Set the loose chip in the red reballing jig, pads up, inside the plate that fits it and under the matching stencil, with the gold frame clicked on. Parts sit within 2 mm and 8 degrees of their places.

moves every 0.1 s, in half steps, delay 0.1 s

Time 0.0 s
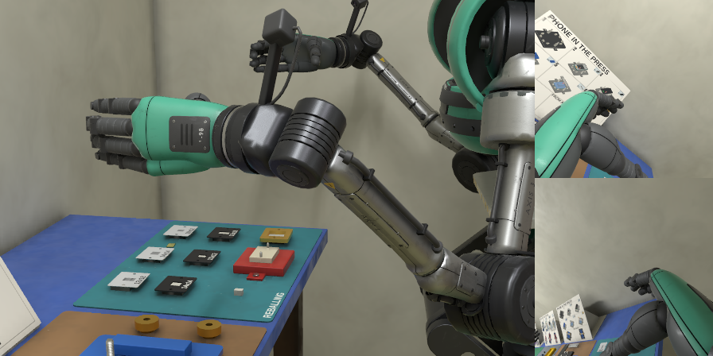C514 R509534628466514407407482531096t515488623i521606624m504606625r487607622l472604602e604587631 L471535467470507595596504529096t515512623i521394624m504394625r487393622l472396602e565587463

hold
Lm500502500
Li498500500m500519499r500511501l500502501
Li496500500m500544485r500542494l502524507
Li495500500m502555462r502564467l506554496
Lm502542456r503552448l507562468
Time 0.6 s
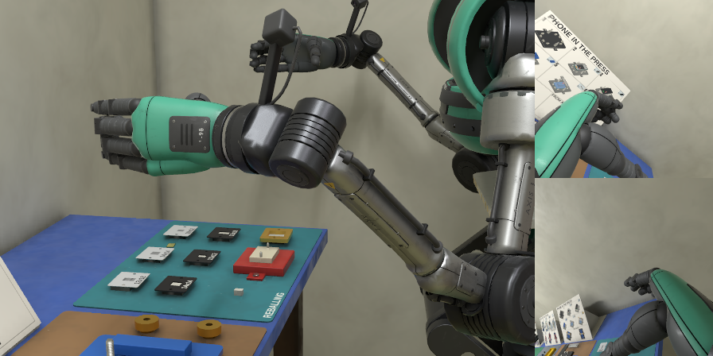C514 R509534628466514407407482531096t515488623i521606624m504606625r487607622l472604602e604587631 L471535467470507595596504529081t515512623i517394624m504438610r488436614l474422609e565587463

Li498500500m502518468l504538454
Ll502512463
Lm500501494l500500484
Li500501500m500500496r500499495l501500494
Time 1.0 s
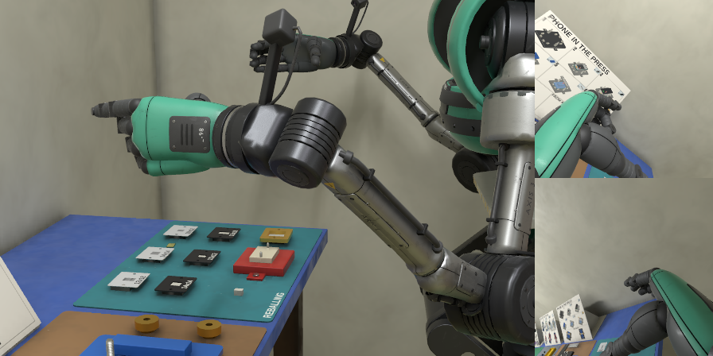C514 R509534628466514407407482531096t515488623i521606624m504606625r487607622l472604602e604587631 L471535467470507595596504529072t515512623i516395624m506456578r490461571l479461563e565587463

L502504508496502500500t500494501i500506501
L505510522489506498500t500489501i500511501m500500498
L508518536482510498500t500488501i499515498
L511524550475514498500t500489499i499514492
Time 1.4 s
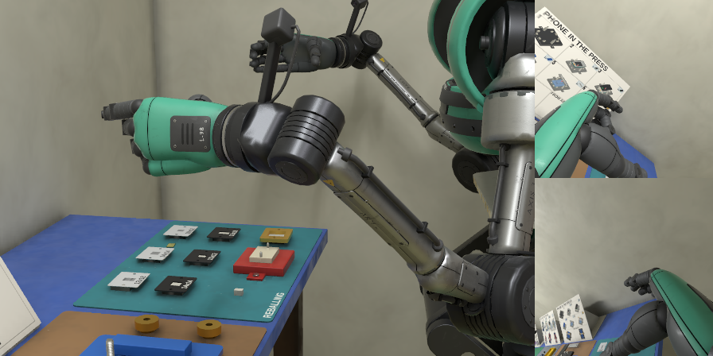C514 R509534628466514407407482531096t515488623i521606624m504606625r487607622l472604602e604587631 L471537470473512596596504526059t515504624i516404625m506456574r490460567l479461559e565587462

L513528558471516498500t500489493i500509491
L514530561471518498500t500490490i500504493
L514528561471518498500t500496494i500502495
L514528561469518497500t500497493
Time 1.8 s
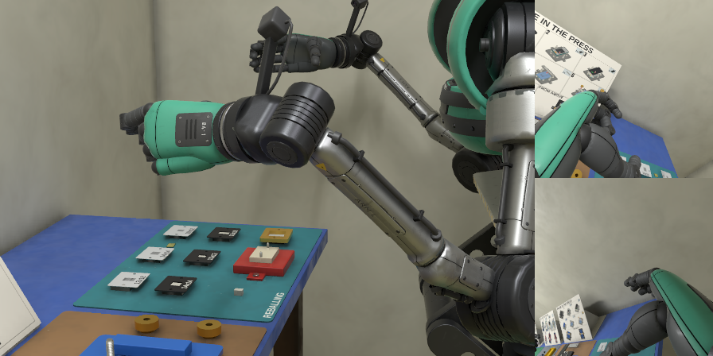C514 R509534628466514407407482531096t515488623i521606624m504606625r487607622l472604602e604587631 L475544484487535593599508511038t515490616i515417615m506456574r490460567l479461559e568586459

L514530561469518497500t500497499i500503499r500500499
L514530561471518498500t500494498i501506499m500500497r500500497l500499498
L515534563471516498500t499500499i500499500m501500500r500500499l500499500
L515538566469516497500i500498500m500500501l500500501
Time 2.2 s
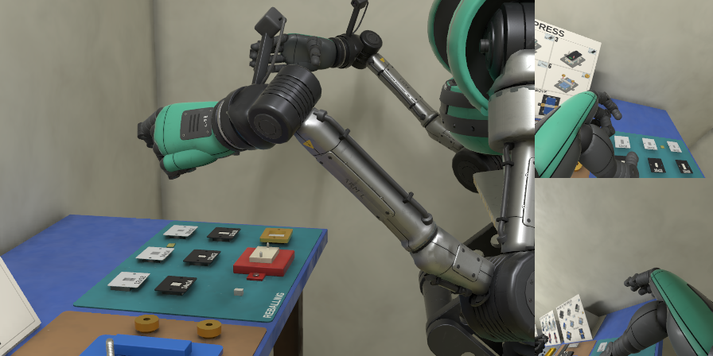C514 R509534628466514407407482531096t515488623i521606624m504606625r487607622l472604602e604587631 L479552497499555584600507497032t515486614i516421613m506456573r490460565l479461558e568584455

L516544569471518498500r500500501
L516552572471516498500e492496497
L517560574473514497500
L516564572478514498500
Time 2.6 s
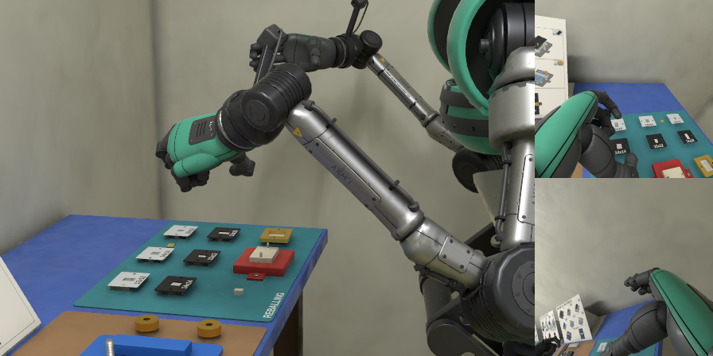C514 R509534628466514407407482531096t515488623i521606624m504606625r487607622l472604602e604587631 L483564512509571569599503484036t515488613i515418614m506456574r490460566l479461560e566583454

L516560562482512498500
L512550548486508500500
L507532530490504501500
L504512512
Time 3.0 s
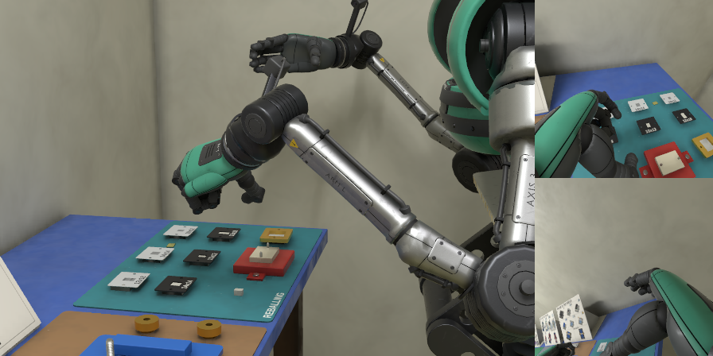C514 R509534628466514407407482531096t515488623i521606624m504606625r487607622l472604602e604587631 L485575523514579560597500477036t515489613i515418614m506456574r490460566l479461560e567583455

hold
hold
L500500504
L499502528492500502500
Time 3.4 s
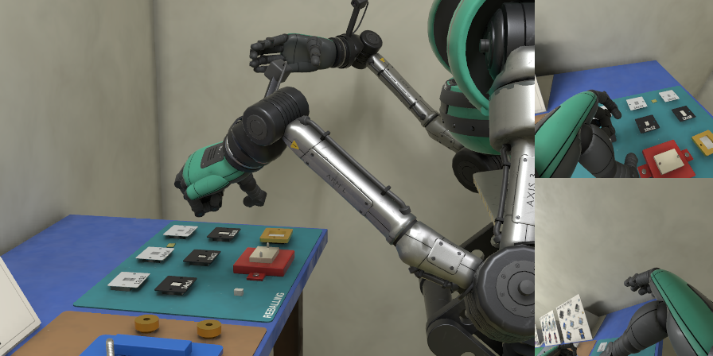C514 R509534628466514407407482531096t515488623i521606624m504606625r487607622l472604602e604587631 L486575523514579560597500477036t515489613i515418614m506456574r490460566l479461560e567583455

L501504555483500504500
L503516582475500506500
L502530598470500507500
L502538605467498508500e438508565
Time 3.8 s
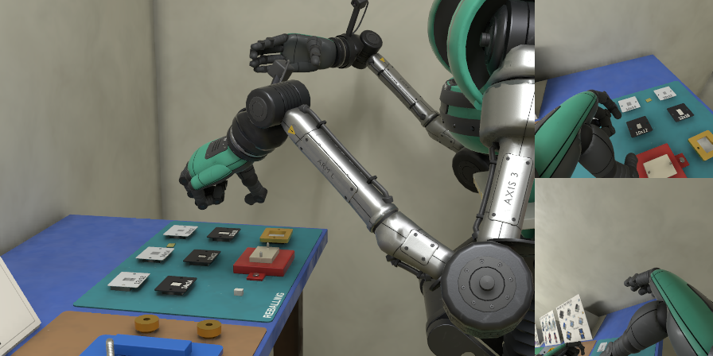C514 R509534628466514407407482531096t515488623i521606624m504606625r487607622l472604602e604587631 L486578536512587548597500477036t515489613i515418614m506456574r490460566l479461560e560583458

L502542605467498508500e441508579
L504544606467500508500
L504544606467500508500
L504544606467500508500
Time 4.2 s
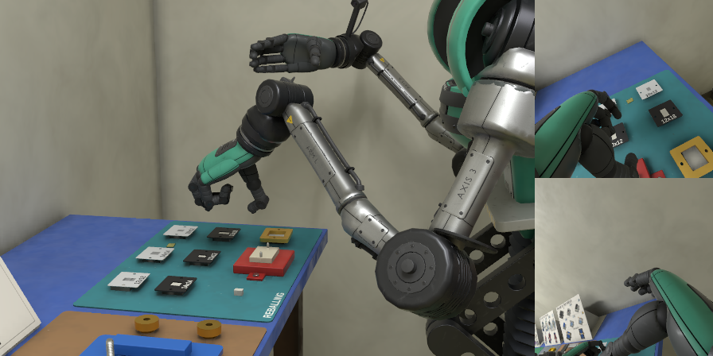C514 R509534628466514407407482531096t515488623i521606624m504606625r487607622l472604602e604587631 L486589561506597522597499477036t515489613i515418614m506456574r490460566l479461560e544584478

L503540604469500509500e444474585
L504532588472500506500e450468572
L502522565480500506500
L503510537489500503500
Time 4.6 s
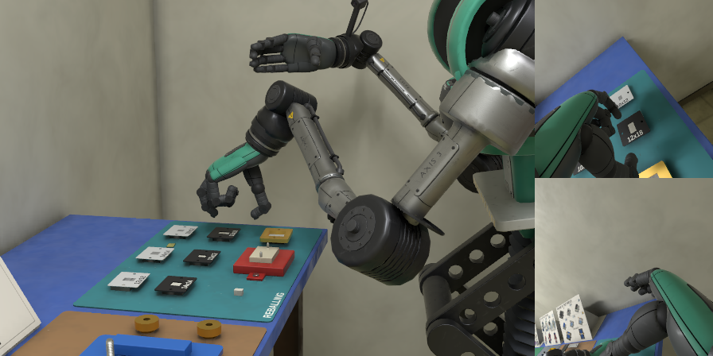C514 R509534629466514407407482531096t515488623i521606624m504606625r487607622l472604602e604587631 L487596579500600502597500478036t515489613i515418614m506456574r490460566l479461560e535579495

L501502513
hold
hold
hold
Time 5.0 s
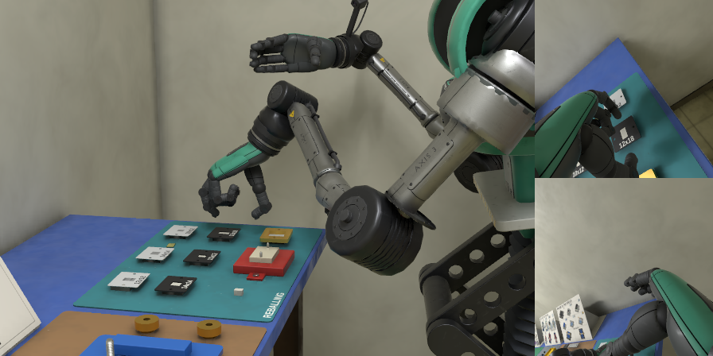C514 R509534628466514407407482531096t515488623i521606624m504606625r487607622l472604602e604587631 L487597580500600500597500478036t515489613i515418614m506456574r490460566l479461560e534578497

L500500500
L497504498
L494508499
L492508497
L492508497
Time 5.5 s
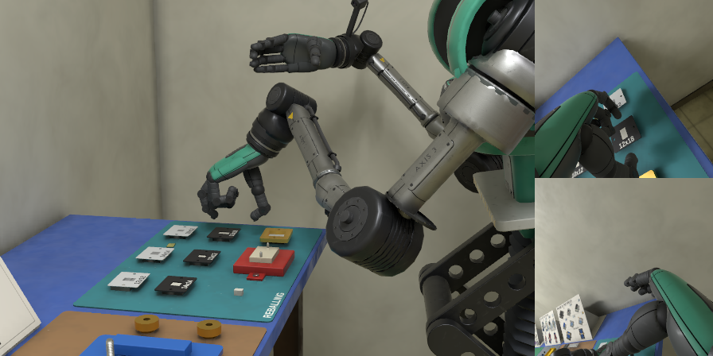C514 R509534628466514407407482531096t515488623i521606624m504606625r487607622l472604602e604587631 L486598580500600500597500478036t515489613i515418614m506456574r490460566l479461560e535579497

L493508496
L493508496
L493508496
L495510497
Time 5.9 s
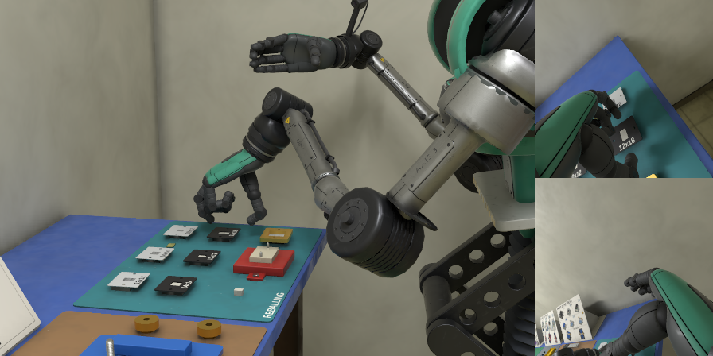C514 R509534628466514407407482531096t515488623i521606624m504606625r487607622l472604602e604587631 L485600579500600500597500478036t515489613i515418614m506456574r490460566l479461560e535579496

L495510497
L495508497
L493508496
L494508494
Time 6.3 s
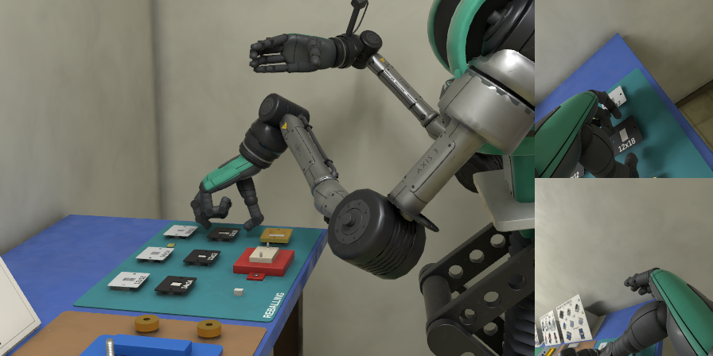C514 R509534628466514407407482531096t515488623i521606624m504606625r487607622l472604602e604587631 L483602579500600500597500478036t515489613i515418614m506456574r490460566l479461560e535579495

L496508495
L495508497
L493510496
L493510496
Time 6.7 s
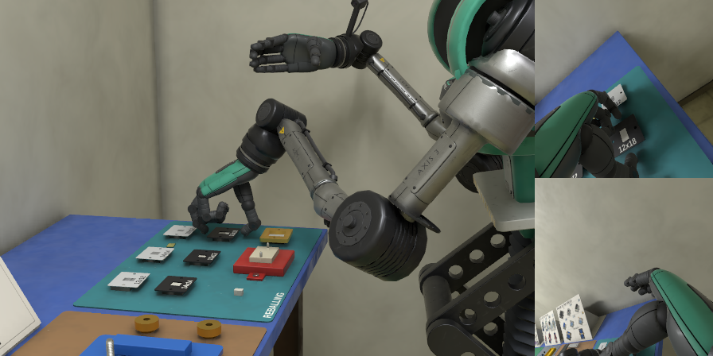C514 R509534628466514407407482531096t515488623i521606624m504606625r487607622l472604602e604587631 L482604578500600500597500478036t515489613i515418614m506456574r490460566l479461560e535579494

L495508497
L503498499
L503498499i499498500
hold
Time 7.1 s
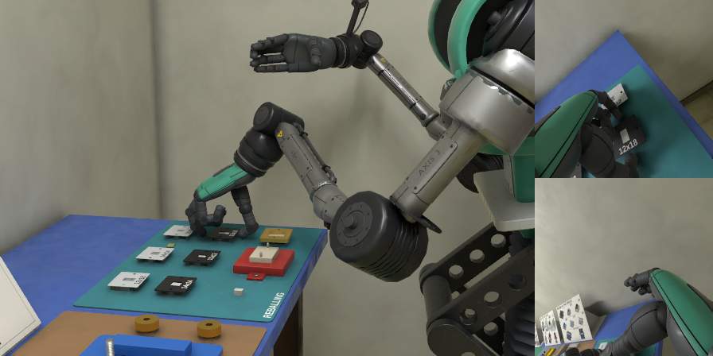C514 R509534628466514407407482531096t515488623i521606624m504606625r487607622l472604602e604587631 L482604577500600500597500478036t515489613i515418613m506456574r490460566l479461560e535579494

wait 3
L502500501
Lt501497496i501503496
Lt502491494i502509495
Lt500498499i500502500
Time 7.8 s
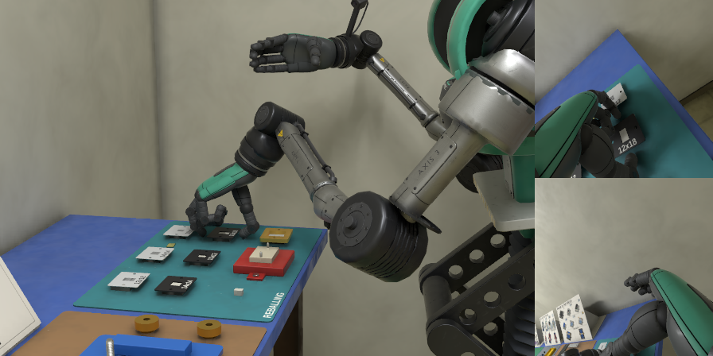C514 R509534628466514407407482531096t515488623i521606624m504606625r487607622l472604602e604587631 L482604578500600500597500478034t515487611i515420611m506456574r490460566l479461560e535579494

Lt500499500i500501500m500500498r500500498l500500498
Lt500499498i500502498m501500500r500500501l500500499
Lt501498497i501502497m501500500r500500501l500500501
Lt501498497i501502498m500500501l500500501
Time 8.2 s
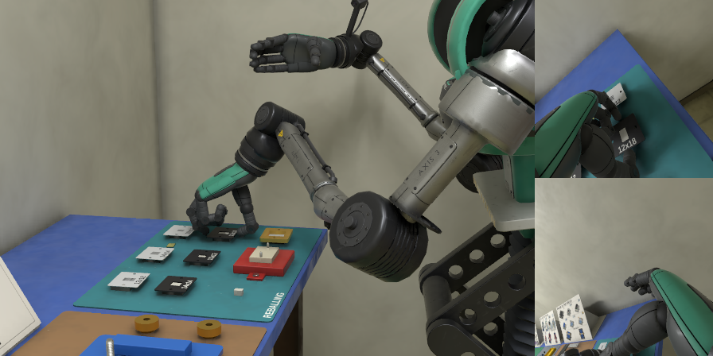C514 R509534628466514407407482531096t515488623i521606624m504606625r487607622l472604602e604587631 L482604578500600500597500478028t516483608i516424609m506456574r490460565l479461559e535579494

Lt501496499i501503499
Lt500498499i500503499m499500499r500500499l500500499
Lt500499500i500502500m500501500r499500500l501500500
Li500501500
Lt500499500i500501500m500500498r500500498l500500499
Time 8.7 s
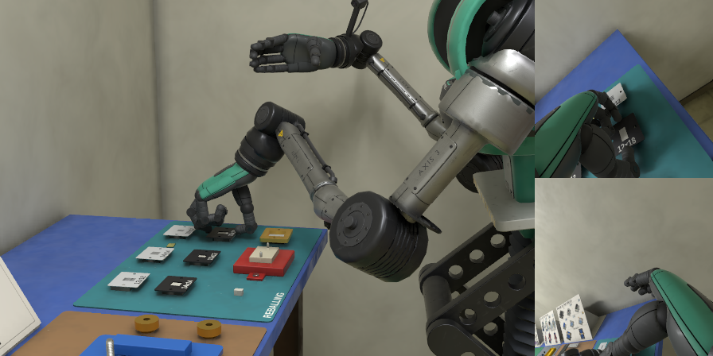C514 R509534628466514407407482531096t515488623i521606624m504606625r487607622l472604602e604587631 L482604578500600500597500478024t516481606i516426607m506456574r490460566l479461559e535579494

Lt500498500i500502500l500500498
L500498500m500500497r500500497l500500497
L500494500m500500497r500499498
L500490500r500499498l500499498
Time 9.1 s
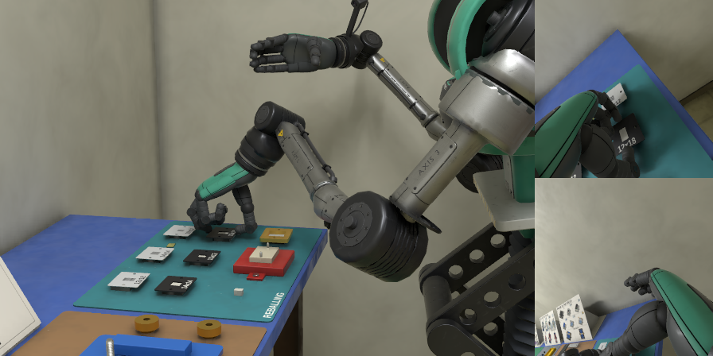C514 R509534628466514407407482531096t515488623i521606624m504606625r487607622l472604602e604587631 L482604577500600500597500478024t516481607i516427608m506457571r490460563l479461557e535579494

L502486501
L502484501
L501484498
L501484498
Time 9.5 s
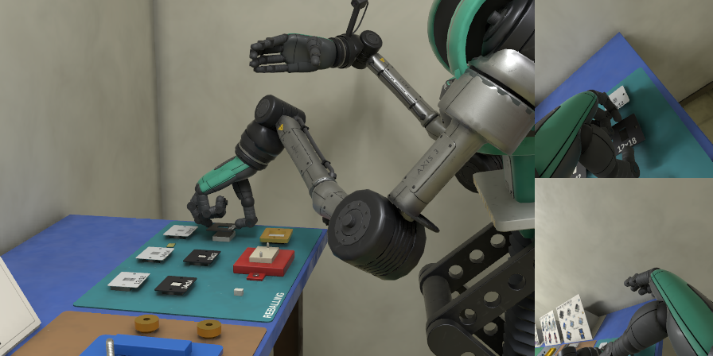C514 R509534628466514407407482531096t515488623i521606624m504606625r487607622l472604602e604587631 L482601577500600500597500478024t516481607i516427608m506457569r490459562l478460556e535579495

L500486500
L499490502
L500496500
hold
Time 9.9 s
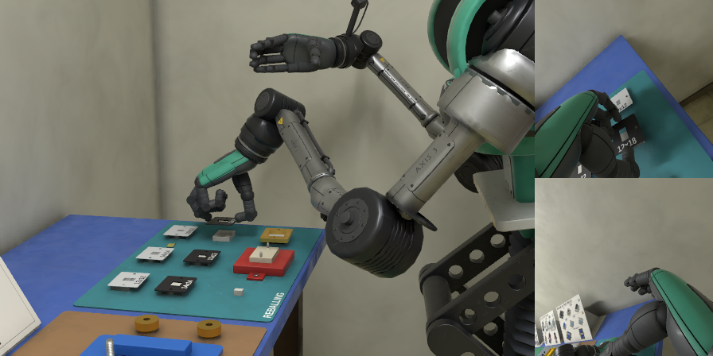C514 R509534628466514407407482531096t515488623i521606624m504606625r487607622l472604602e604587631 L482599578500600500597500478024t516481607i516427608m506457569r490459562l478460556e534578495

hold
L509492482
L519486462503500499500
L527484442504500500500
L535488425506500499500
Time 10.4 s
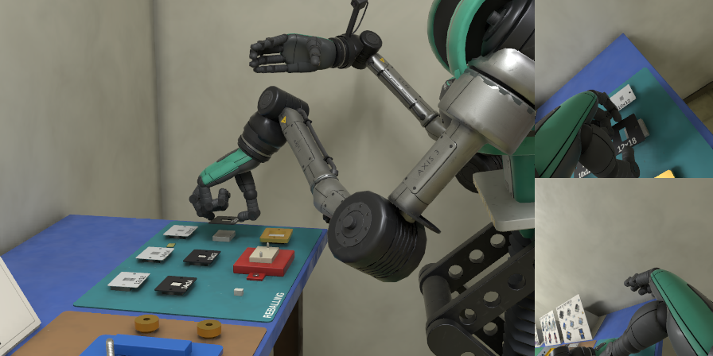C514 R509534629466514407407482531096t515488623i521606624m504606625r487607622l472604602e604587631 L485597572500600502597500478024t516481607i516427608m506457569r490459562l478460556e537580488

L539494416504500498500
L540498414504500498500e538506413
L540500417504498498500e542500411
L538504420505498496500e544496414
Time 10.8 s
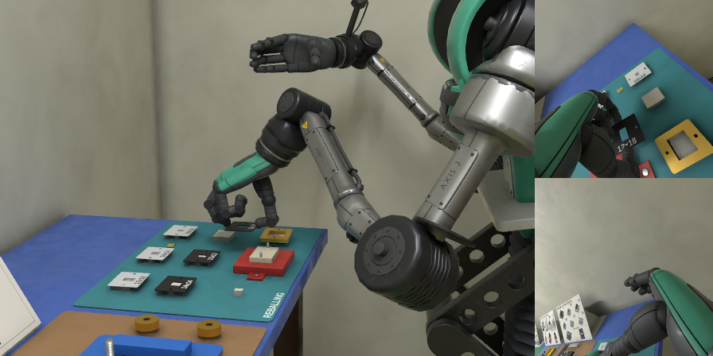C514 R509534628466514407407482531096t515488623i521606624m504606625r487607622l472604602e604586630 L493596555501600506598500478024t516481607i516427608m506457569r490459562l478460556e545582470

L531506435504500498500
L521506454
L512504477501500498500
L504502493
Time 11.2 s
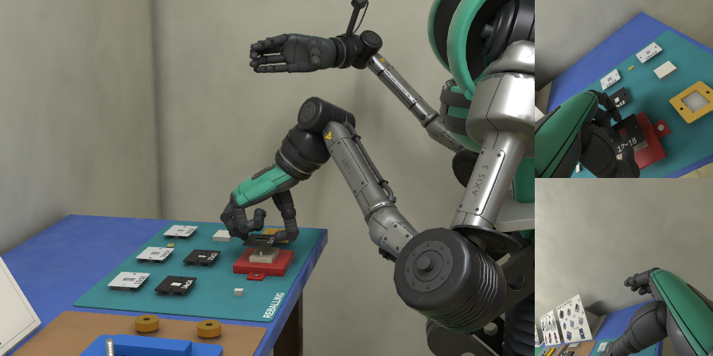C514 R509534628466514407407482531096t515488623i521606624m504606625r487607622l472604602e604587631 L499597542502600508598500478024t516481607i516427608m506457569r490459562l478460556e552581458

hold
hold
L501504503
L502508504501500498500
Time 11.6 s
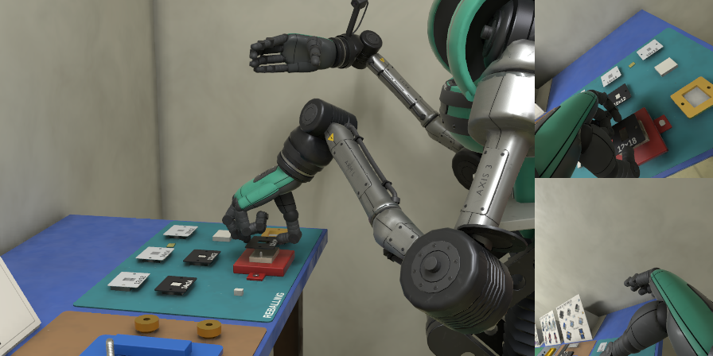C514 R509534628466514407407482531096t515488623i521606624m504606625r487607622l472604602e604587631 L499597542503600509598499478024t516481607i516427608m506457569r490459562l478460556e552581458

L501512503
L500512500
L500510500
L500510500
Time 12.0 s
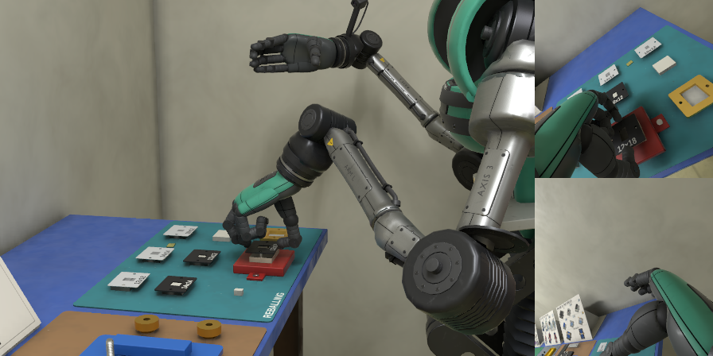C514 R509534628466514407407482531096t515488623i521606624m504606625r487607622l472604602e604587631 L499599543503600509598499478024t516481607i516427608m506457569r490459562l478460556e553581458

hold
Lt500497499i501503499r500500499
hold
hold
Lt500499500i500502500
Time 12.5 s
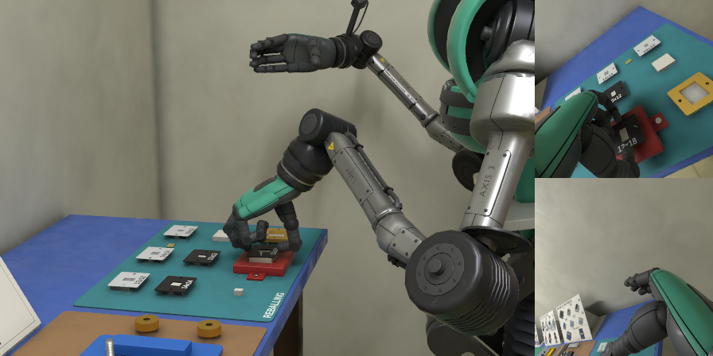C514 R509534628466514407407482531096t515488623i521606624m504606625r487607622l472604602e604587631 L499601543503600509598499478024t517481607i517427608m506457569r490459561l478460556e553581458

Lt499500500i499500500r500500501
Lt500501500i500499500
Lt499502500i500498500
L500500500t499503500i500497500
Lt499503500i499496500m500500501r500500501l500500501
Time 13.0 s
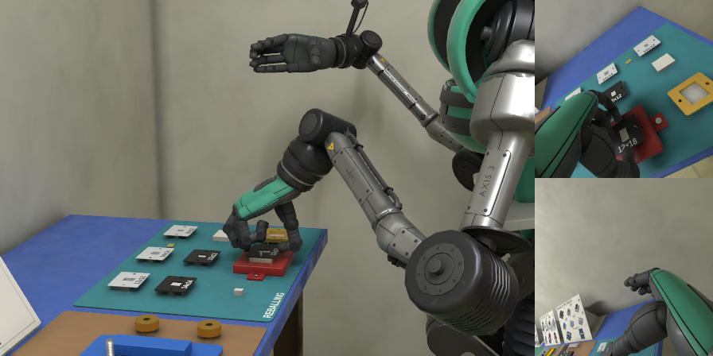C514 R509534628466514407407482531096t515488623i521606624m504606625r487607622l472604602e604587631 L499601543503600509598499478027t516482607i517425608m506457569r490459562l478460556e553581458

Lt500502500m500500503r500500502l500500502
Lm500500504
L500494500r500500502l500500502
L500484500m500500502r500500502
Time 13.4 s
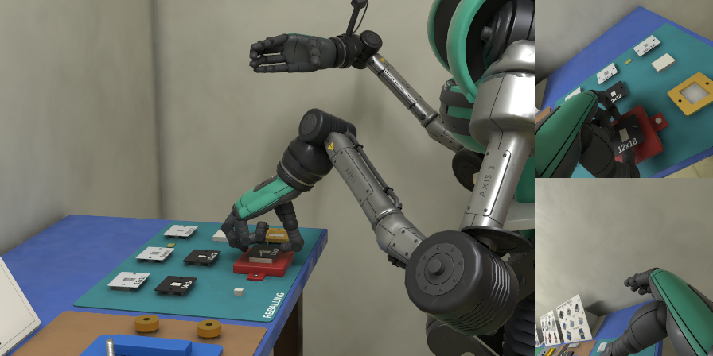C514 R509534628466514407407482531096t515488623i521606624m504606625r487607622l472604602e604587631 L499600543503600509598499478030t516484607i516422608m506457573r490459564l478460558e553581458

L492478505t501495499i501504499l501501502
L480480513499504502500
L465482523499508502500i501505500
L452486531501510503500t500496500i500505500
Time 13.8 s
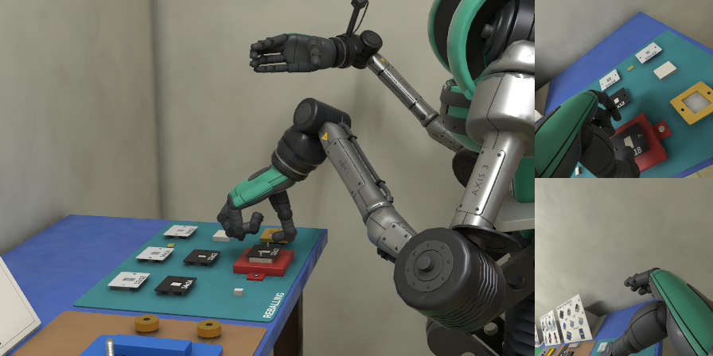C514 R509534628466514407407482531096t515488623i521606624m504606625r487607622l472604602e604587631 L496597545503600508597499477024t516480606i517426607m506457574r490459566l479461560e550581460

L444490536501512506500
L442496537500512504500i500505500
L442498537500512504500i501505500
L441498538501512506500t501499500
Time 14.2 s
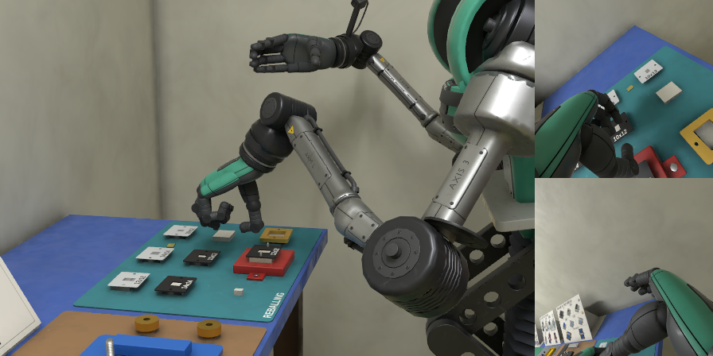C514 R509534628466514407407482531096t515488623i521606624m504606625r487607622l472604602e604587631 L483595553501600508594502467018t516477606i517432607m506457574r490459566l479461560e540579470

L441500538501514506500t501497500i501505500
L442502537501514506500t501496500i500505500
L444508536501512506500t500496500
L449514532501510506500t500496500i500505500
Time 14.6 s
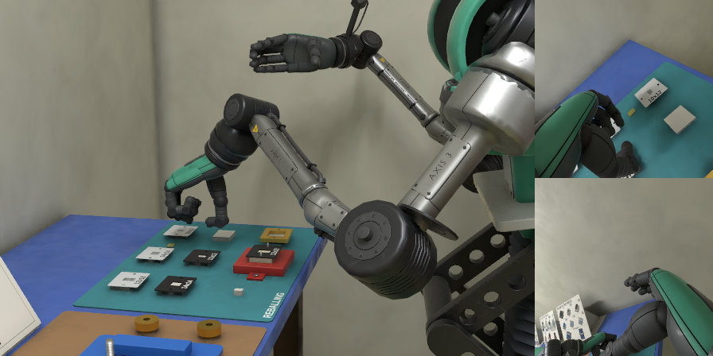C514 R509534628466514407407482531096t515488623i521606624m504606625r487607622l472604602e604587631 L470596562499600508591505458011t517473607i518437608m506457574r490459566l479461560e534577477

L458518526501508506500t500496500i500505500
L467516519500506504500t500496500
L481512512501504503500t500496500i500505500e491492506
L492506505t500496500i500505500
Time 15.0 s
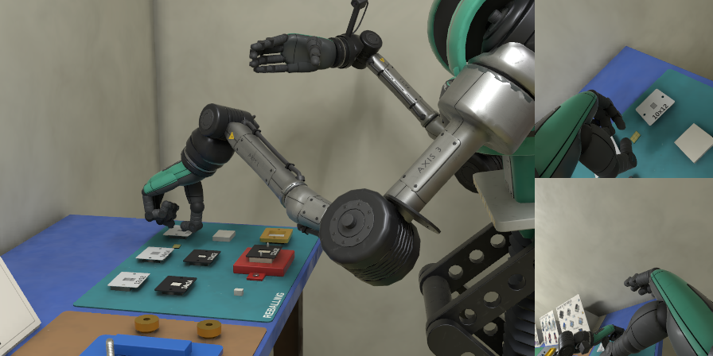C514 R509534628466514407407482531096t515488623i521606624m504606625r487607622l472604602e604587631 L463599566497600507588506453004t517469607i518442608m506457574r490459566l479461560e531575481

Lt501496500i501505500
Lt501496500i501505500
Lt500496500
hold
